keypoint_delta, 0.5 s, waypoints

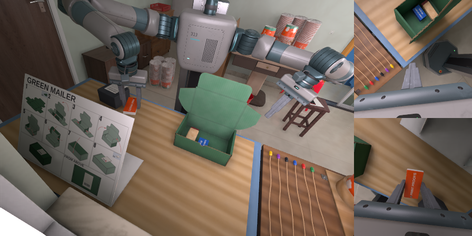R -139 451 558, -1 99 12, -100 -1 1, 49. L 452 410 530, -24 97 3, -56 -17 81, 0. Base. Camera 585, 8 67 74, 99 -13 0

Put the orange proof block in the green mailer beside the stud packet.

R702502455503499488515501512 L501500500500501500500501500 B500500500
